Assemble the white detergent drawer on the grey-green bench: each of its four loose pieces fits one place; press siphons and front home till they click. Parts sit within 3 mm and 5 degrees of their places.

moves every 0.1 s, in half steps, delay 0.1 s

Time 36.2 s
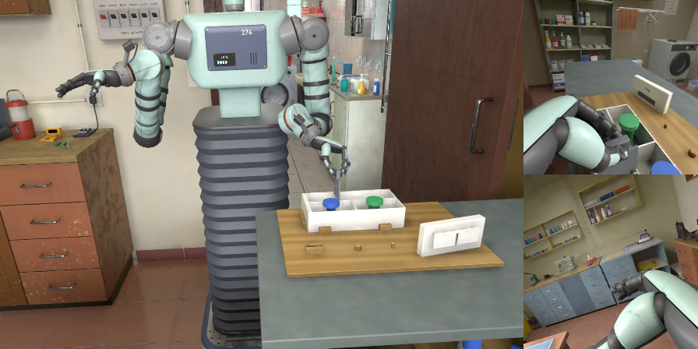C520 R386528491468536412406495532081t513490603i518589604m503590605e404573562 L546585492503569427400498495005t513470604i517453605m504453605e547577589

L501506498506500500500
L501508496506500500500
L501508496506500502500
L501506498504500501500
L501506498504500499500
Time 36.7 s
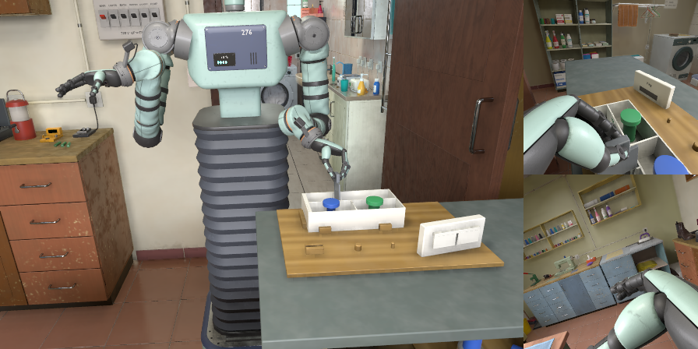C520 R386528491468536412406495532081t513490603i518589604m503590605e404573562 L546588492502572431400498495005t513470604i517453605m503453605e546577588

L501508498504500499500
L501508498504500501500
L501508498504500501500
L500508500e506500495
L500508500e509498497
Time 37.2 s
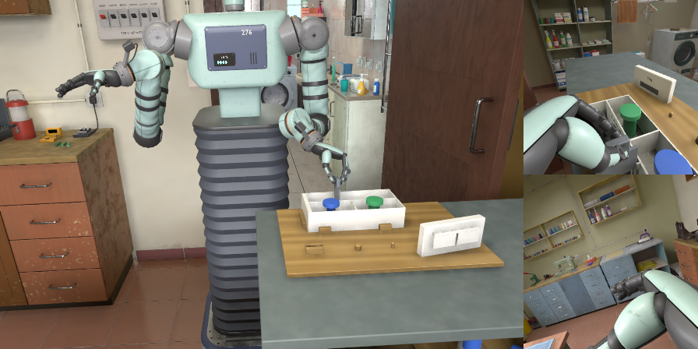C520 R386528491468536412406495532081t513490603i518589604m503590605e404573562 L546591491502575434400498494005t513470604i517453605m503453605e545577586

L500508500502500501500
L500508500
L500508500
L500508500
L499508502
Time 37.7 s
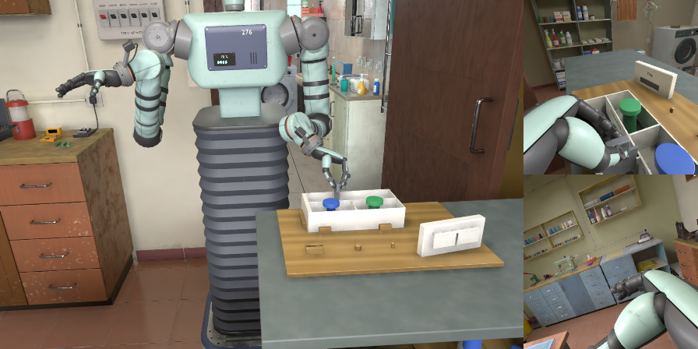C520 R386528491468536412406495532081t513490603i518589604m503590605e404573562 L546594491502576435400498494005t513470604i517453605m503453605e546577586

L499508502
L500508500
L500508500
L499508502
L499506502
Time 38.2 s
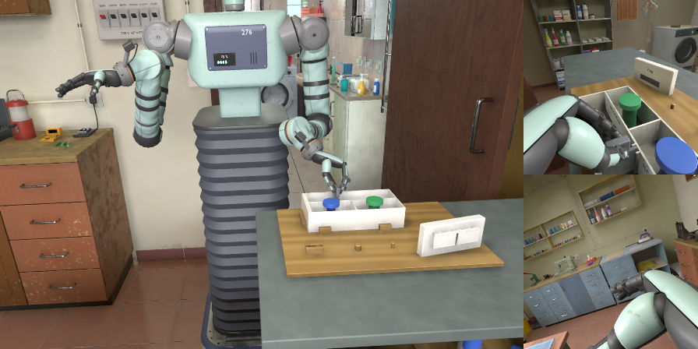C520 R386528491468536412406495532081t513490603i518589604m503590605e404573562 L546597490502576435400498494005t513470604i517453605m503453605e546577586

L499502502
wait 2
L500498500t501487496i500509497m500505498
L500496500t500495499i500503499m500502499
Lt500501500i500499500m500499500
L499494502t500501500m500499500
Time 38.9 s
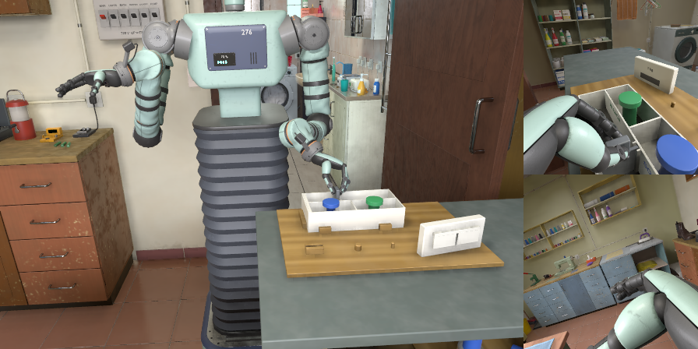C520 R386528491468536412406495532081t513490603i518589604m503590605e404573562 L546598490502576435400498494006t513471604i517453605m503452605e546577586

L499474502t500502500i500498500m500498500
L503454499503502499500t500502500i500498500m500498500e495500490
L511444491511510491500t500505500i500494500m500494500e506500475
L519442479519520485500t500510500i500489500m500489500e517498459
L530456465525528481500t500514500i500485500m500485500
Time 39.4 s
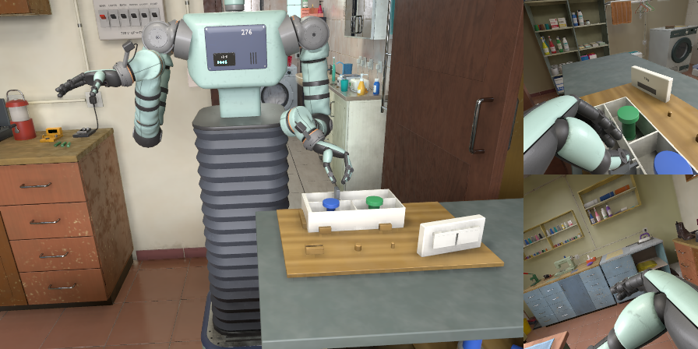C520 R386528491468536412406495532081t513490603i518589604m503590605e404573562 L547588489502579439400503500016t513476605i517448605m503447606e546577584

L542472454528532477500i500487500m500488500
L545484449530532478500
L543492449530532478500
L543494451531534476500e564470445
L545494451528534477500e566464445
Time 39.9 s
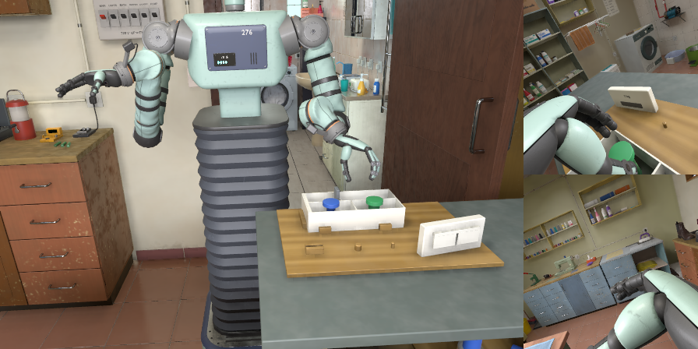C520 R386528491468536412406495532081t513490603i518589604m503590605e404573562 L558584476506593463407519533042t513488605i517433605m503433606e558573568

L545494451528532477500e559460447
L543494451530532478500e552456447
L541494450530532478500e548452448
L543494451528532477500
L542494453528534477500
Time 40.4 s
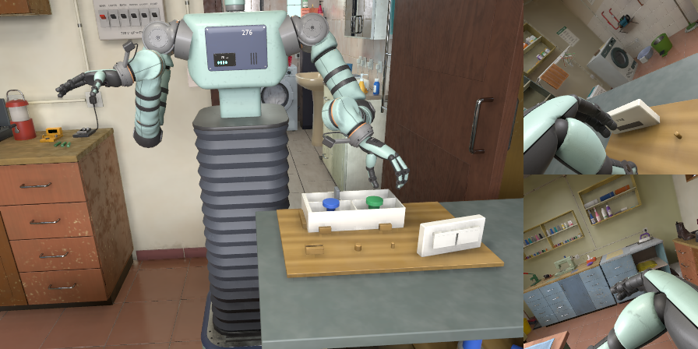C520 R386528491468536412406495532081t513490603i518589604m503590605e404573562 L571583462520597487428523565043t513488605i517433605m503433606e573561553

L540494452530534478500
L541496450530532478500
L540496452528532477500
L539496456527532479500
L534496458525530481500
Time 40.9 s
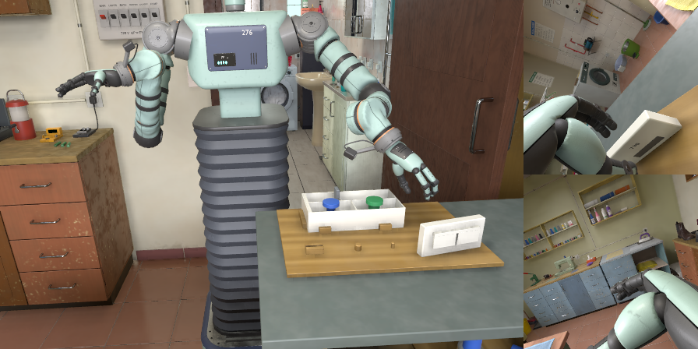C520 R386528491468536412406495532081t513490603i518589604m503590605e404573562 L583583449540592506457513589043t513488605i517433605m503433606e580547539

L530496465520524483500
L524496472517520486500
L517496480514516490500
L511496487509512492500
L506496494503506497500
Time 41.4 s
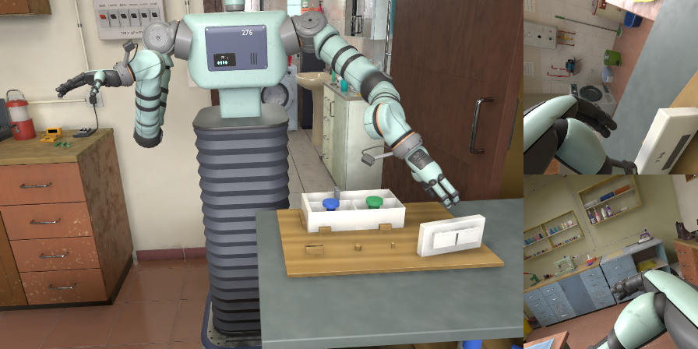C520 R386528491468536412406495532081t513490603i518589604m503590605e404573562 L591583440554583513476501597043t513488605i517433605m503433606e578538530

hold
hold
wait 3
L497496503
hold
hold
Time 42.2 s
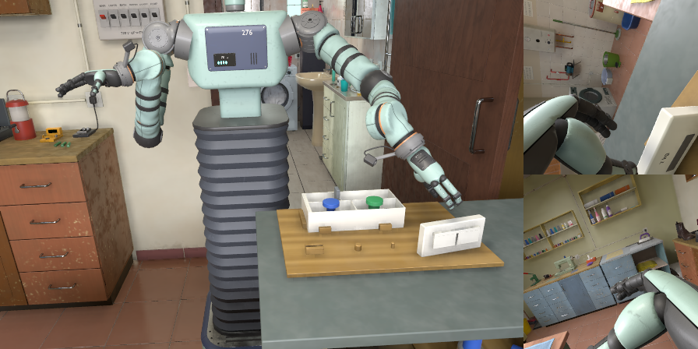C520 R386528491468536412406495532081t513490603i518589604m503590605e404573562 L592583440554583512478500597043t513488605i517433605m503433606e578537529

hold
L509518505t500494500i500505500m500506500
L519540506
L525546508502500501500t500494500i500505500m500506500
L527544508t500495500i500506500m500506500
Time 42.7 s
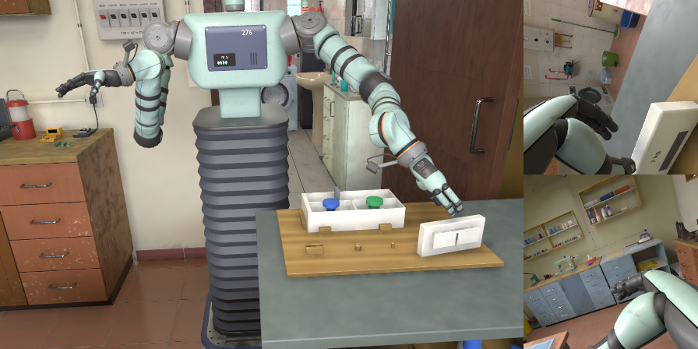C520 R386528491468536412406495532081t513490603i518589604m503590605e404573562 L594589440554583513478500597034t513484605i517437606m503438606e578538530

L523536507t500496500i500506500m500506500
L519526506t500496500i500506500m500506500
L511512506t500496500i500506500m500506500
Lt500495500i500506500m500506500
Lt500495500i501506500m500506500
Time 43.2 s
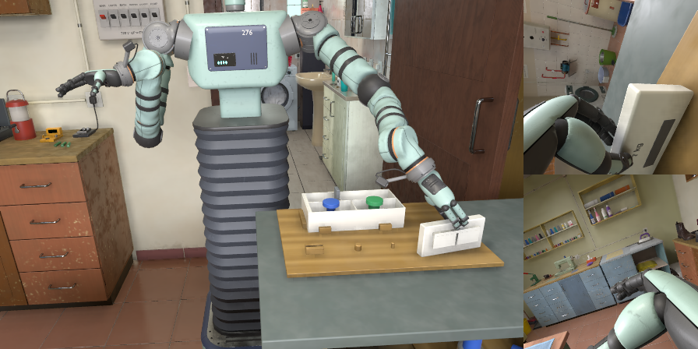C520 R386528491468536412406495532081t513490603i518589604m503590605e404573562 L600597442554583513478499597019t513478605i517446606m503447606e576539530

Lt499500500i501506500m500501500
Lt500495499i500503499m500503499
Lt501488496i499506497m500504497
Lt501485496i499506497m500505498
hold
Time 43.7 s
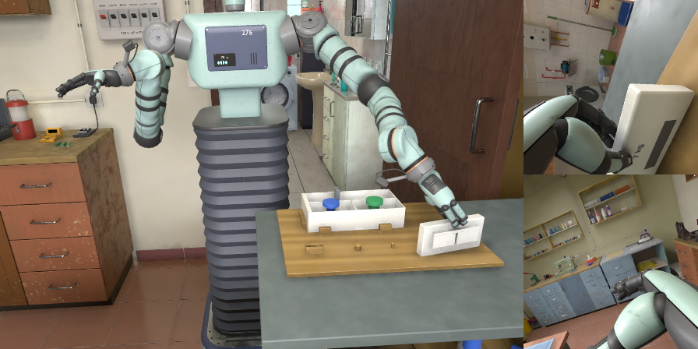C520 R386528491468536412406495532081t513490603i518589604m503590605e404573562 L600597442554583513478499597016t513477605i517449605m503449606e576539530

L499492504i500508497m501505498
L501474511498504499500
L504456522498510499500e547490531
L510456547500520500500t501485496
L514466567499530502500t501484495i499509497m500506497
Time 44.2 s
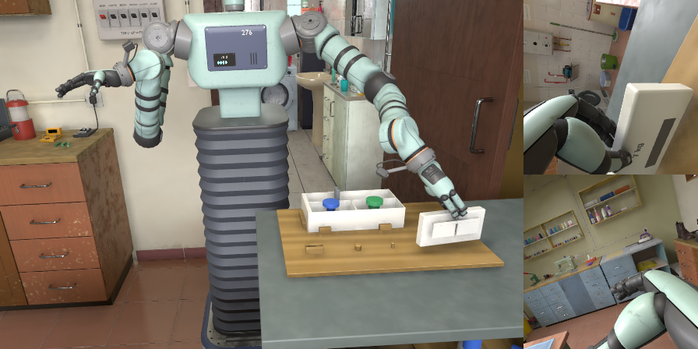C520 R386528491468536412406495532081t513490603i518589604m503590605e404573562 L600591445555583509483500599015t513477605i518449605m504449606e582539534

L516478570499542502500t501483494i499510496
L514490567499550502500i499510497
L513496565499552502500t501483495
L514496563499554502500
L514496563499554502500
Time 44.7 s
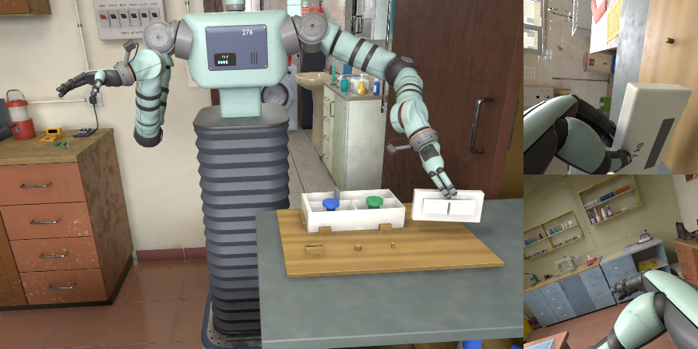C520 R387528491468536412406495532081t513490603i518589604m503590605e404573562 L604588462553583485526501596015t513476604i517448605m504449605e603531557

L514496563499554502500
L510496562499554502500
L506496561499552504500
L501492551497544503500
L500490540497532501500
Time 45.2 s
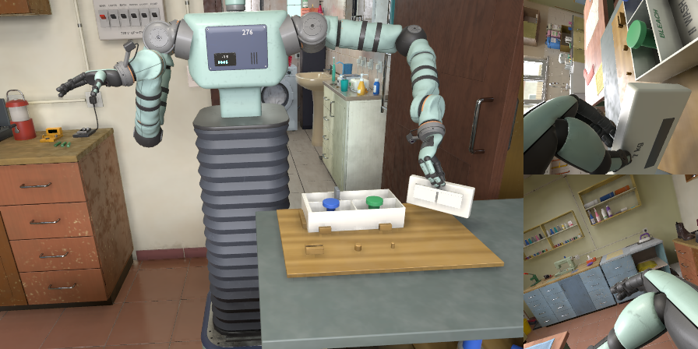C520 R387528491468536412406495532081t513490603i518589604m503590605e404573562 L606588477538584460570503572015t513476605i517448605m504449605e613509568

L495492536500530500500e495444482
L477494533500536500500e495470488
L460496527499546502500
L450494518499550502500
L449498509499550502500
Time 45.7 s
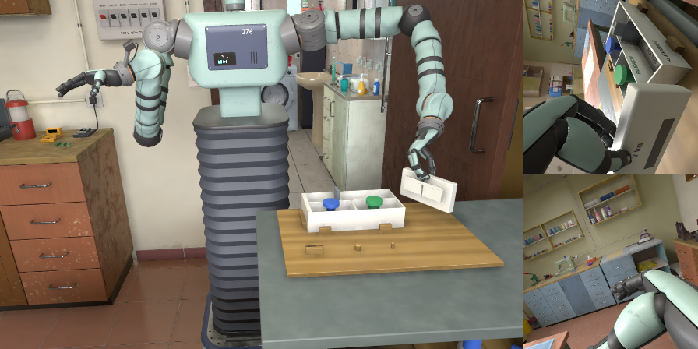C520 R386528491468536412406495532081t513490603i518589604m503590605e404573562 L602587484523583449588504546015t513476605i517448605m504449605e612494562

L453498502499544502500
L458496499500538500500
L467496498500528500500
L477496501500520500500
L487494502500512500500
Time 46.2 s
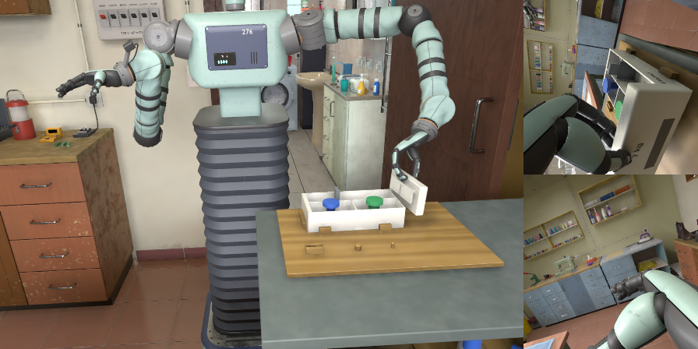C520 R386528491468536412406495532081t513490603i518589604m503590605e404573563 L589587485500583444600505508015t513476605i517448605m504449605e609495555

L495494503
L497496503500502500500
hold
hold
L496498501499500497500
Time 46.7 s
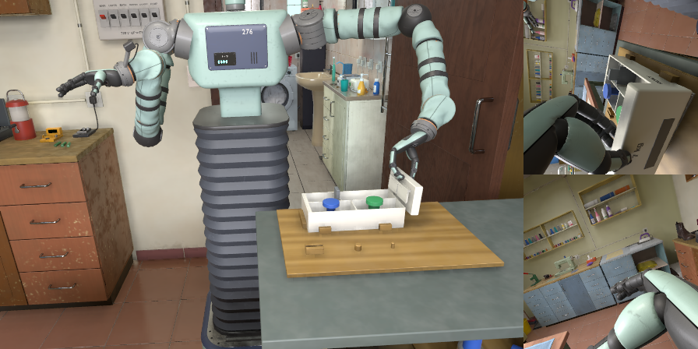C520 R387528491468536412406495532081t513490603i518589604m503590605e404573563 L588587485498583444600505504015t513476605i517448605m504449605e609495554

L491498501500502494500
L489498503500504492500
L489498503500506492500
L489500503500504494500
L491504501
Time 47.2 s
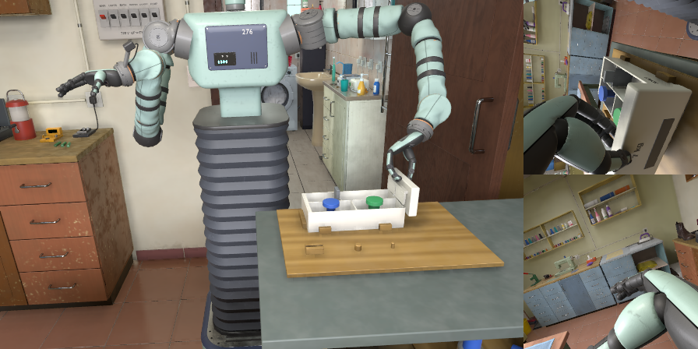C520 R386528491468536412406495532081t513490603i518589604m503590605e404573563 L586588485501583444600500501015t513476605i517448605m504449605e609494553

L496506501
L497504501
L497504503
L497506503
L499506502
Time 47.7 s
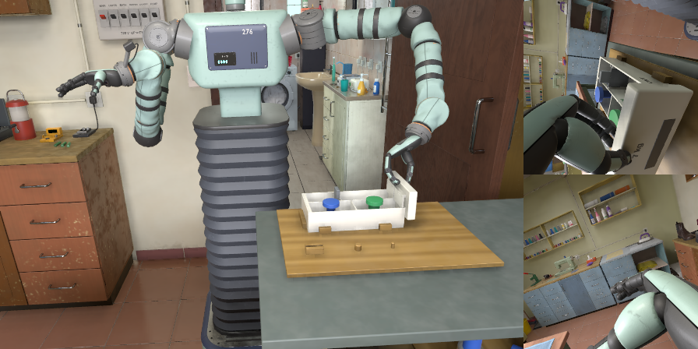C520 R387528491468536412406495532081t513490603i518589604m503590605e404573563 L585590485501583445600499501015t513476605i517449605m504449605e608495552

L499504502
hold
L497498501
hold
hold
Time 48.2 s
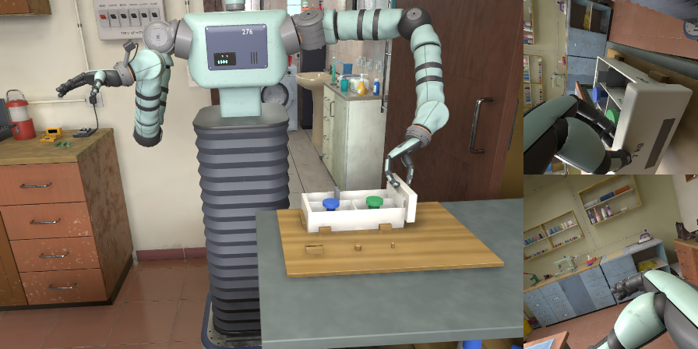C520 R386528491468536412406495532081t513490603i518589604m503590605e404573563 L586592485501583444600499500015t513476605i517449605m504449605e608497552

L499504504501502498500
L501512504
L499516504
L499514504
L499512502
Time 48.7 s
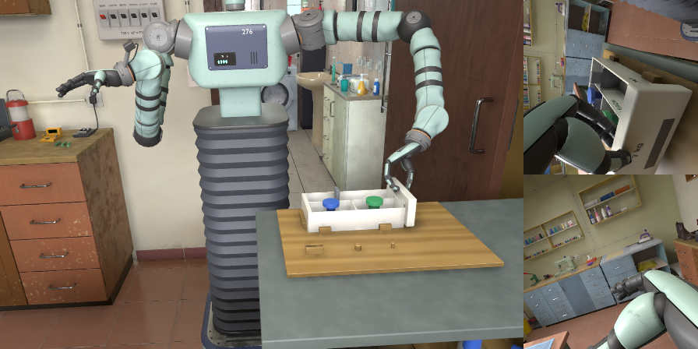C520 R386528491468536412406495532081t513490603i518589604m503590605e404573563 L586595485501583445600498500015t513476605i517448605m504449605e608499551

L497512501
L497514503
L499520502501500498500
L501524503
L502528501
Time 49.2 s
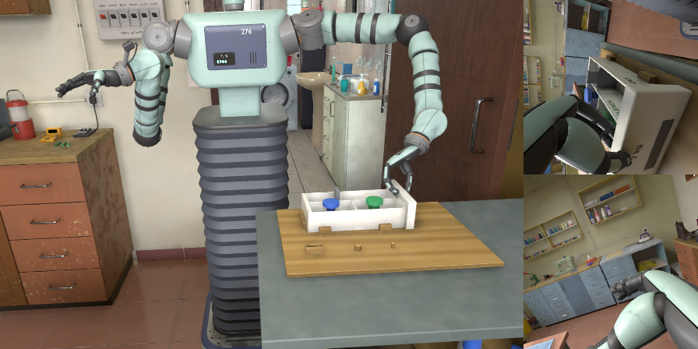C520 R386528492468536412406495532081t513490603i518589604m503590605e404572563 L585597485501583444600498500015t512477605i516450605m503450605e607501550

hold
hold
L502518501
L502510501
L502502501
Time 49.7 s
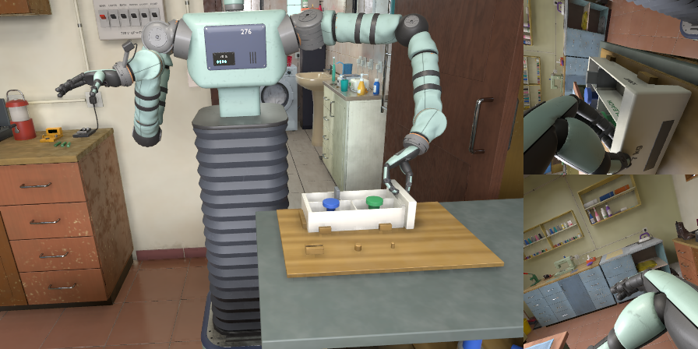C520 R386528492468536412406495532081t513490603i518589604m503590605e404573563 L585597486501583444600498500015t512478605i515450604m503450605e607502550

L502496501
hold
Lt501483495i501511496m500506498
L499498502
hold
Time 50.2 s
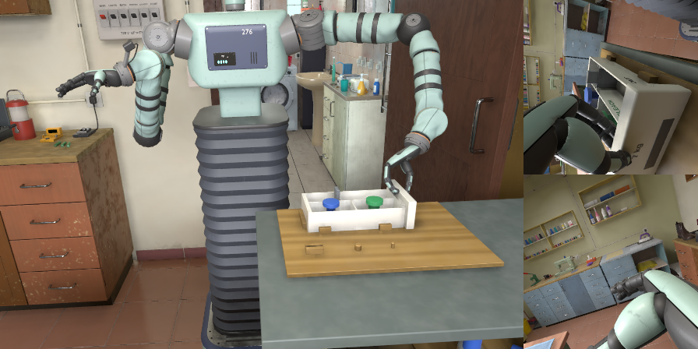C520 R386528491468536412406495532081t513490603i518589604m503590605e404573562 L586597485502583445600498500015t513477605i517449605m504449605e608500551

Lt500487496i500508497m500505498
L499498502t500496499i500503499m500502499
L499496502t500501500i500499500m500499500
Lt500501500i500498500m500498500
Lt500502500i500498500m500498500
L499496502t500502500i500498500m500498500
L499492502t500505500i500493500m500493500
L499470502t500509500i500486500m500488500
L503448505500498500500t500513500i500484500m500484500
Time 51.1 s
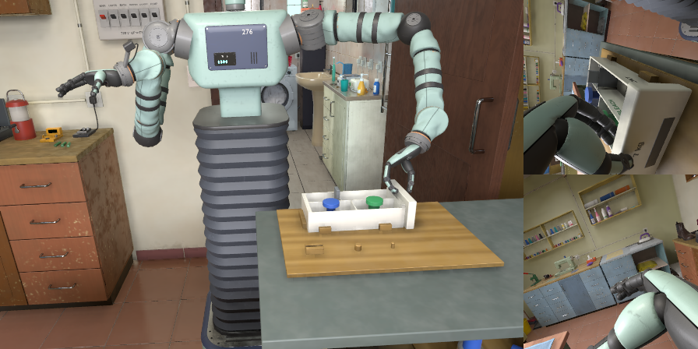C520 R387528491468536412406495532081t513490603i518589604m503590605e404573562 L586595485502583445600498500026t513482605i517443605m503443606e608500551

L524434510500484500500t500509500i500489500
L548432515500470500500
L559438519500460500500
L559446519500454500500
L553454517500458500500
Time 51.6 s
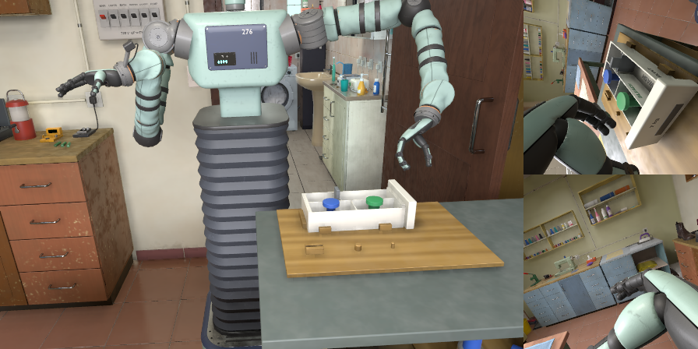C520 R386528491468536412406495532081t513490603i518589604m503590605e404573563 L597579489516584447597497525050t513492605i518429605m503429606e611488562

L544462512498466499500
L533470508498474499500
L521478507500482500500
L510486503500490500500
L501494503
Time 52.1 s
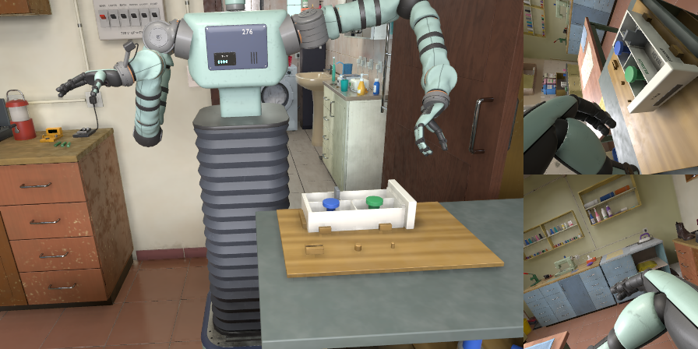C520 R386528491468536412406495532081t513490603i518589604m503590605e404573563 L608571491529583453587498549050t513492605i518429605m503429606e612482572

hold
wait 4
L496496501
hold
hold
hold
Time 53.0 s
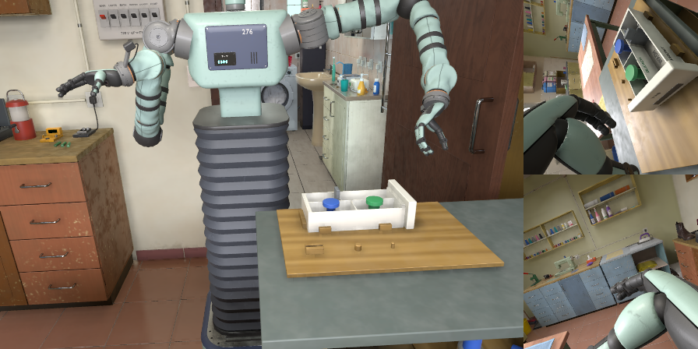C520 R387528491468536412406495532081t513490603i518589604m503590605e404573563 L608571491529583453587498550050t513492605i518429605m503429606e612482573

hold
hold
hold
hold
hold
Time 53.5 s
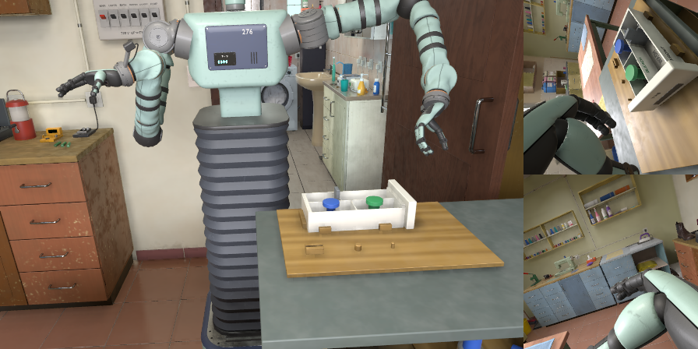C520 R387528491468536412406495532081t513490603i518589604m503590605e404573563 L608571491529583453587498550050t513492605i518429605m503429606e612482573

hold
hold
hold
hold
hold
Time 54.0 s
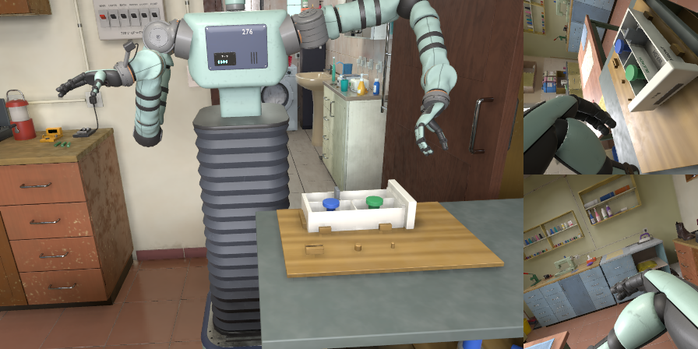C520 R387528491468536412406495532081t513490603i518589604m503590605e404573563 L608571491529583453587498550050t513492605i518429605m503429606e612482573

done
